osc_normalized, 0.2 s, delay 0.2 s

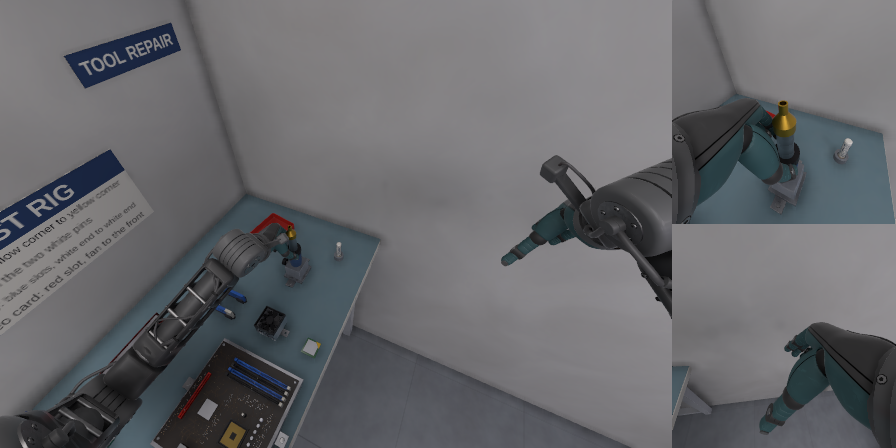R 638 -37 1162, -1 29 -96, 96 -26 -9, 96, tips 15 -12 123, 21 106 124, 4 106 125, -13 107 122. L 516 410 921, 40 -29 -87, -58 -81 1, 21, tips 15 -22 124, 15 -71 126, 6 -44 63, -10 -42 57. Base. Camera 223 47 1527, 53 40 -75, 60 -80 0

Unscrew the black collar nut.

[0.000, 0.000, 0.000, 0.000, 0.000, 0.000, -1.00, 0.000, 0.000, 0.000, 0.000, 0.000, 0.000, 0.000, 0.000, 0.000, 0.000, 0.000, 0.000, -0.005, -0.008, 0.006, -0.002, -0.007, 0.502, 0.89, 0.000, 0.000, 0.000, 0.000, 0.000, 0.000, 0.000, 0.000, 0.000, 0.000, 0.000, 0.000, 0.000, 0.000, 0.000]
